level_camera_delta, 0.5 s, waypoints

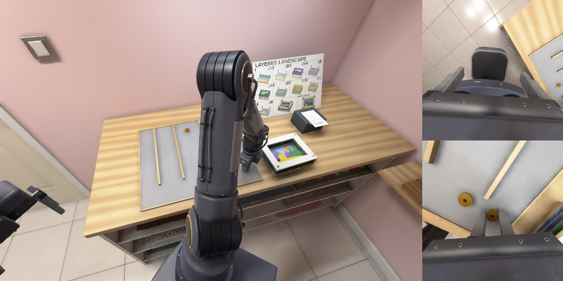R 152 670 450, 0 100 0, 59 1 81, 23. L -362 400 105, 0 100 0, 43 0 90, 110. Base. Head -64 48. Camera 692, 0 74 67, 100 0 0

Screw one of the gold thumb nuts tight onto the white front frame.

R508429511500499500477 L500500500500500500500 B500500500 E501500
